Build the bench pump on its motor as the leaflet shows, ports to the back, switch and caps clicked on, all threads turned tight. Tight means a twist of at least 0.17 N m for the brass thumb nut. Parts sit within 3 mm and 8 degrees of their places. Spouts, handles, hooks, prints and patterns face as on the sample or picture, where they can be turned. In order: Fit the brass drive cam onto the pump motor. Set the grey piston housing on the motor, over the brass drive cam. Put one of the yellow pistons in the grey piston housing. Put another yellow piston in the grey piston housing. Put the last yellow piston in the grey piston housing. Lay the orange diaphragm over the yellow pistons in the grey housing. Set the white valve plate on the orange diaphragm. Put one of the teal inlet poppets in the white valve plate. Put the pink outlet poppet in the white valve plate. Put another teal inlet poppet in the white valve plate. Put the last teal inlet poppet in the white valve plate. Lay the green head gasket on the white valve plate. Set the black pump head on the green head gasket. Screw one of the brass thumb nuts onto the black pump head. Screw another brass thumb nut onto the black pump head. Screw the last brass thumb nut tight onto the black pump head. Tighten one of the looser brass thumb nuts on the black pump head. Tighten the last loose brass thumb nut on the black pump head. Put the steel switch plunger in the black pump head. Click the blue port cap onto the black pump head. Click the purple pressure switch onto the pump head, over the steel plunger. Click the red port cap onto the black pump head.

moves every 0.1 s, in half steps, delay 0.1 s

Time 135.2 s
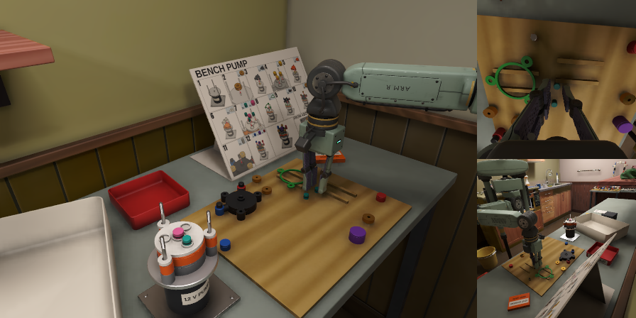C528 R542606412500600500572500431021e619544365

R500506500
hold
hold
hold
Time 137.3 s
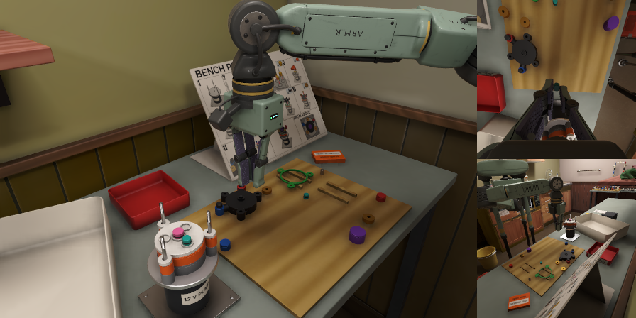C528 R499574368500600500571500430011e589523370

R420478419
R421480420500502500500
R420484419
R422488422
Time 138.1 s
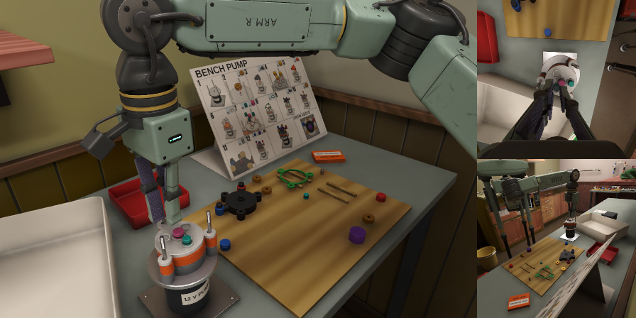C528 R470570338501600500570500429011e555520367

R491510491
R496504495
hold
hold
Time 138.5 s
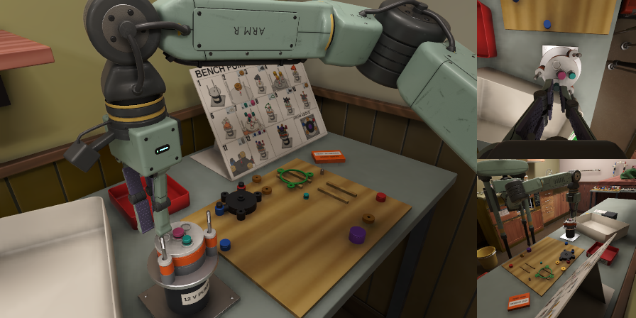C528 R469571337500600500570500429011e553521367

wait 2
R500508500
R501514502
R501518502
R499518503
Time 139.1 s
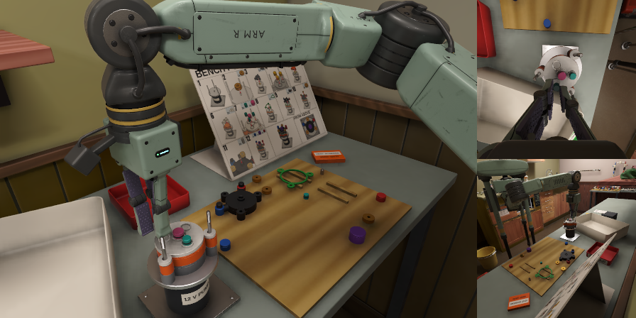C528 R469572337500600500570500429011e553522367

R500516500
R500512500
R500506500
hold
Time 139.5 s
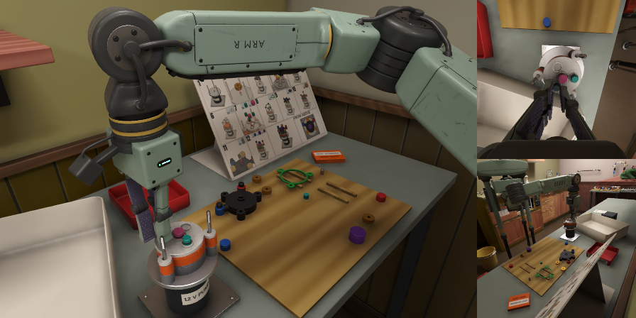C528 R469575338500600500570500429011e553523368

hold
R500504500500502500505
hold
hold
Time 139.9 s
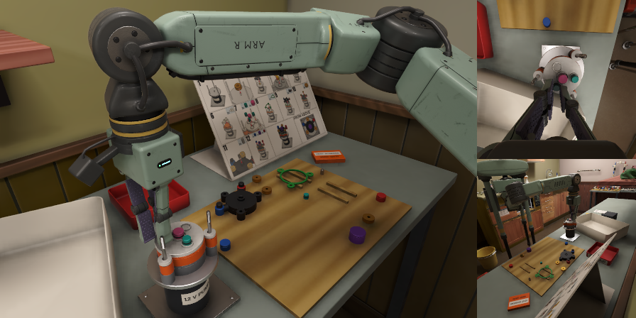C528 R469576338500600500570500428015e553523368

hold
hold
hold
R500488500
R501474502
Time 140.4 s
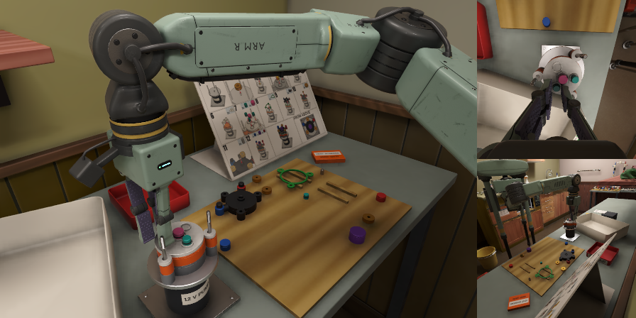C528 R469575338500600500570500428016e553523368

R506452508
R518442518500500500505
R539446539
R558464559
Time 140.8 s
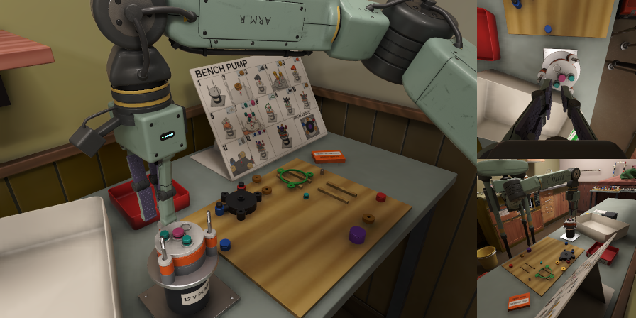C528 R473565341500600500570500428020e558519367

R573486576
R576506579
R580520581500502500500
R576526579
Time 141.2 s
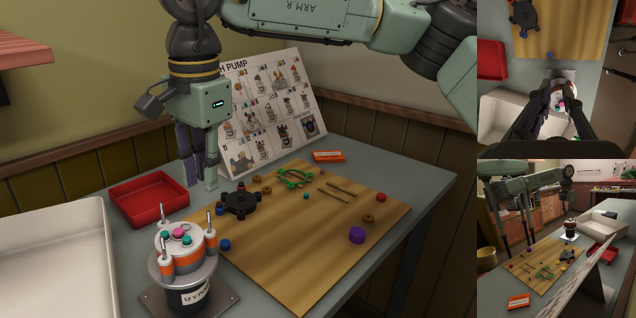C528 R490565359499600500569501428021e575521370

R577532580
R575536577
R573540578499502498500
R574542575
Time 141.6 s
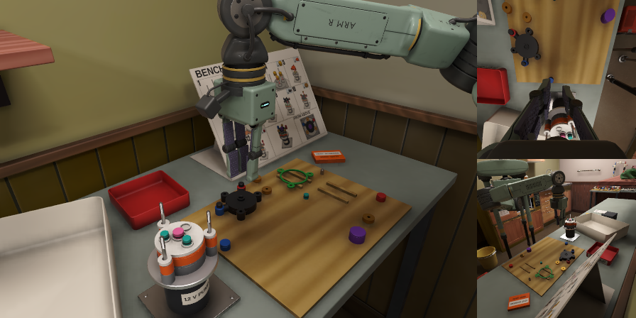C528 R503572373499600500569500428021e592528371

R572544574
R572548574502502499500
R572550574
R571552572
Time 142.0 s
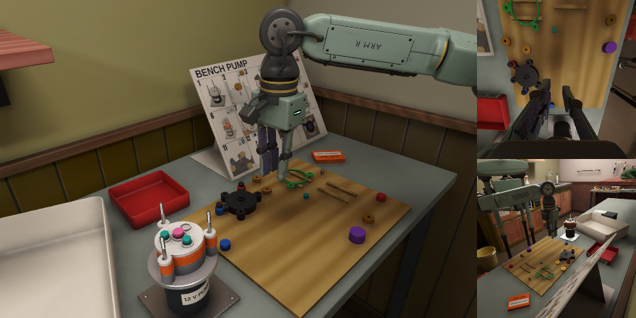C528 R518581389500600500568500427021e605535370

R571556572
R565556569
R559556562
R548550548
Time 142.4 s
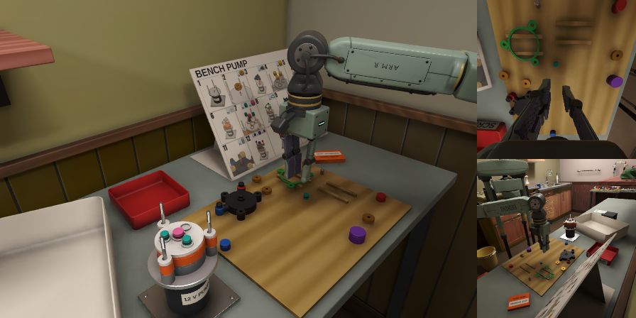C528 R532593403500600499568500427021e614542367

R531540532502502499500
R517528516
R506514508
hold
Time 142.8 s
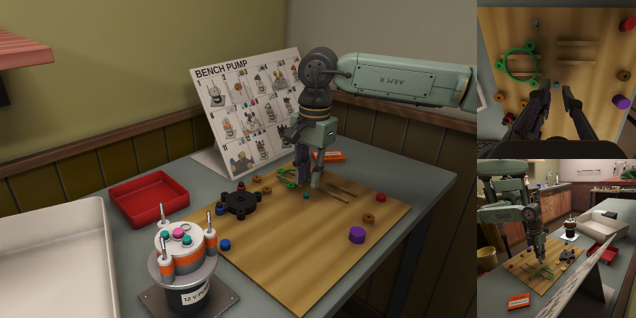C528 R536599407500600500567500426021e617545367

hold
R500500500
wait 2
R499506498
R499514498
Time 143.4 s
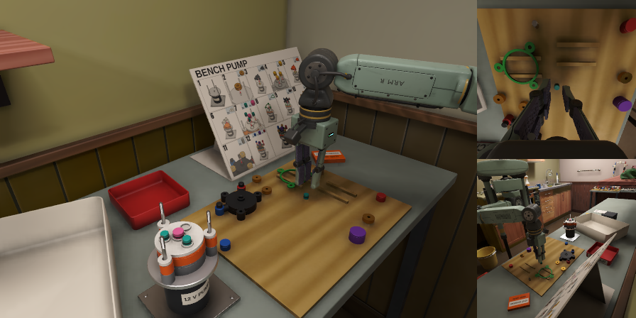C528 R536600408500600500567500426021e617545367

R500528500
R502534499
R502532499
R500520500500500500488
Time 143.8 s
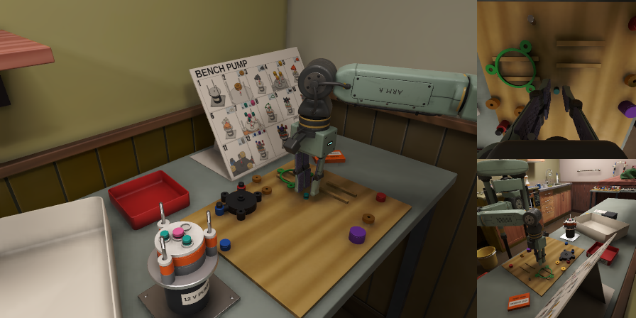C528 R537606407500600500567500426021e617548367

R500510500
R500504500
hold
hold
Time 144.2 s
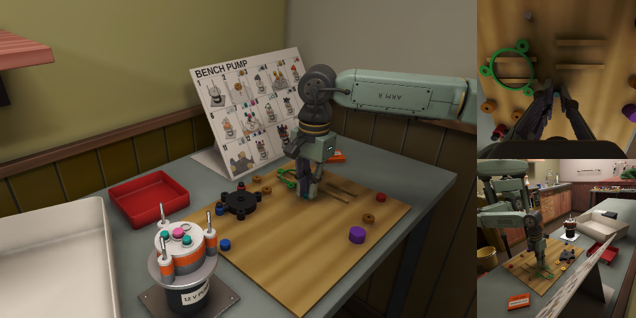C528 R536607407500600500567500426011e617549367

hold
hold
R500502500
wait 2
R500490500
R496476497
R484458486
R468446467
